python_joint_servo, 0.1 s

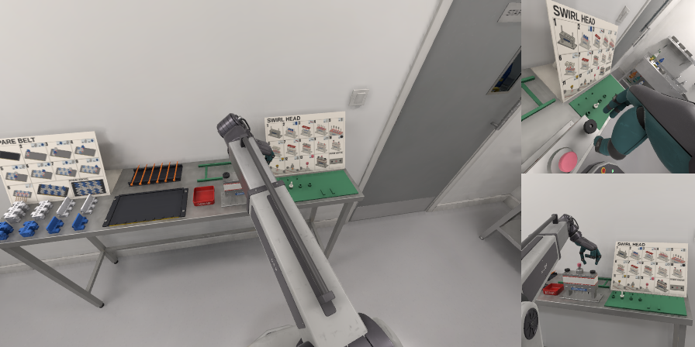R joints -11 100 159 -37 -99 86, 700 14 214, 1 0 -100, 16 -99 0, 44, tips 15 18 122, 24 77 123, 6 77 123, -8 31 78, -18 33 70. Torso joints 680. Base. Head -12 43. Camera 35 154 786, 72 -15 -68, -21 -98 0
arm.servo_j([-0.191, 1.750, 0.159, -0.653, -1.727, 1.495])
arm.gripper.move(0.044)
arm.move_thumb(0.015, 0.018, 0.122)
arm.move_index(0.024, 0.077, 0.123)
arm.move_middle(0.006, 0.077, 0.123)
arm.move_ring(-0.008, 0.031, 0.078)
arm.move_little(-0.018, 0.033, 0.070)
torso.move(0.680)
base.move(0.000, 0.000, 0.000)
head.move(-0.210, 0.750)

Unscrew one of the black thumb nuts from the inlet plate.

arm.servo_j([-0.184, 1.719, 0.197, -0.643, -1.886, 1.745])
arm.move_thumb(0.015, 0.017, 0.122)
arm.move_index(0.024, 0.076, 0.123)
arm.move_ring(-0.009, 0.031, 0.078)
arm.move_little(-0.018, 0.033, 0.071)
